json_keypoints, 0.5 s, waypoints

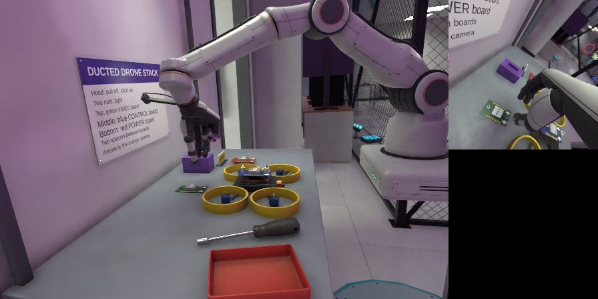R 720 92 987, 0 -2 -100, -2 -100 2, 38, tips 21 37 177, 33 96 178, 9 96 178, -14 57 94, -31 55 85. Base. Camera 383 887 1215, 28 -93 -25, -96 -27 -8
{"arm": {"points": [719.2, 95.1, 1107.1, 720.2, 121.3, 986.5, 719.3, 63.5, 987.8], "thumb": [21.2, 36.9, 176.8], "index": [33.4, 96.0, 178.0], "middle": [8.7, 96.1, 177.6], "ring": [-14.0, 56.9, 93.6], "little": [-30.6, 55.3, 84.8]}, "base": [0.0, 0.0, 0.000]}

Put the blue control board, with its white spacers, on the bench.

{"arm": {"points": [519.7, 76.0, 1138.3, 519.3, 102.0, 1017.6, 518.7, 44.2, 1019.1], "thumb": [21.3, 36.8, 176.8], "middle": [8.6, 95.9, 178.4], "ring": [-14.1, 57.0, 93.8], "little": [-30.3, 55.3, 84.8]}, "base": [0.1, -0.2, 0.000]}
